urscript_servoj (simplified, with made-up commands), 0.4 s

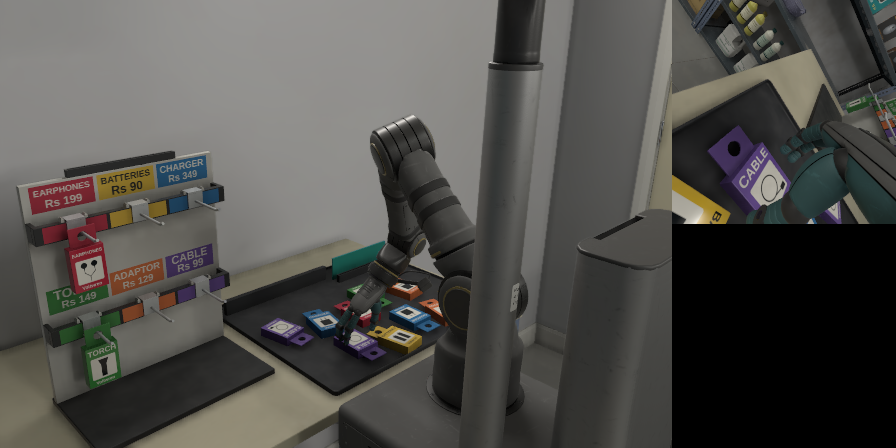R joints -2 37 -36 117 -114 -68 9, 395 -72 43, 21 0 -98, 0 100 0, 65, tips 13 0 105, 18 78 105, 4 78 105. Torso joints 579. Base. Camera -415 714 682, 70 -63 -34, -67 -75 0
servoj([-0.0365, 0.6501, -0.6206, 2.0441, -1.9911, -1.1896, 0.1577])
rq_move(49)
set_thumb([0.013, 0.000, 0.105])
set_index([0.018, 0.078, 0.105])
set_middle([0.004, 0.078, 0.105])
set_torso([0.579])
set_base([0.000, 0.000, 0.0000])

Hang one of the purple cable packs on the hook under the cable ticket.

servoj([-0.0200, 0.7141, -0.5871, 2.0388, -1.9452, -1.1566, 0.1113])
rq_move(48)
set_base([0.000, 0.000, 0.0001])
